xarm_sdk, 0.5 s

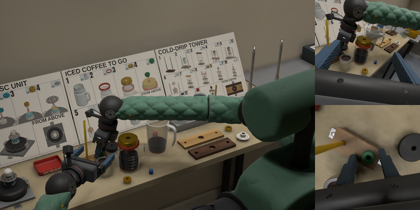R 932 93 847, 20 17 -97, 65 -76 0, 42. L 711 203 1012, 60 -80 -7, -80 -60 0, 100. Base. Camera -573 736 1979, 75 -44 -50, -51 -86 1
right.set_servo_cartesian([931.7, 93.5, 847.4, -179.9, -15.0, 40.6])
right.set_gripper_position(328)
left.set_servo_cartesian([710.6, 202.8, 1012.1, 176.6, -86.2, -49.8])
left.set_gripper_position(776)
base.move(0.0, 0.0, 0.0)

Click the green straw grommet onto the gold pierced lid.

right.set_servo_cartesian([931.1, 93.3, 847.1, -179.9, -14.8, 40.6])
right.set_gripper_position(54)
left.set_servo_cartesian([710.8, 202.8, 1012.0, 176.4, -86.2, -49.6])
